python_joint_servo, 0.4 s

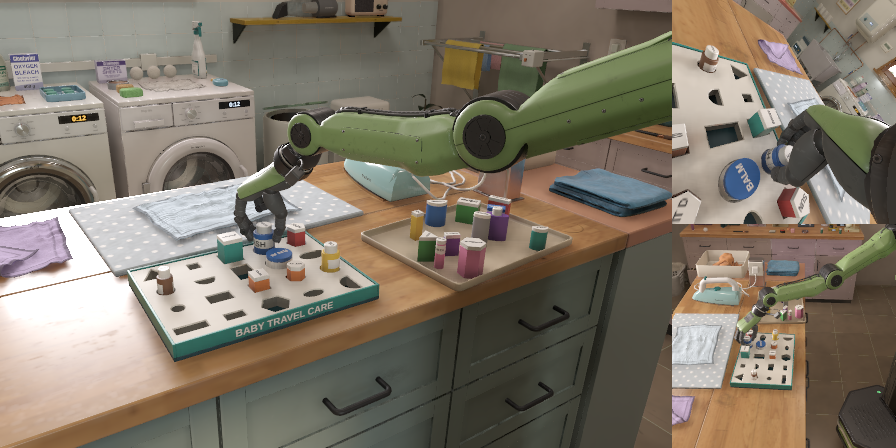R joints 57 -3 30 -49 -18, 757 -127 56, 5 -16 -99, 96 29 0, 30, tips 15 24 124, 24 69 125, 6 69 125, -10 43 55. Torso joints 773. Base. Camera 97 532 467, 56 -73 -39, -79 -61 2
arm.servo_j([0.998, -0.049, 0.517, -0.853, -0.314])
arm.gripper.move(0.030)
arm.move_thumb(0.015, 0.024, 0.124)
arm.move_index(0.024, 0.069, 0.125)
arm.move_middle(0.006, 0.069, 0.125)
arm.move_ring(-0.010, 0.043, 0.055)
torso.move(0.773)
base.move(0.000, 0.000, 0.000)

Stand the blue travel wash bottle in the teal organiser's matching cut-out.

arm.servo_j([0.994, -0.049, 0.531, -0.864, -0.314])
arm.gripper.move(0.034)
arm.move_thumb(0.015, 0.021, 0.124)
arm.move_index(0.024, 0.071, 0.126)
arm.move_middle(0.006, 0.071, 0.125)
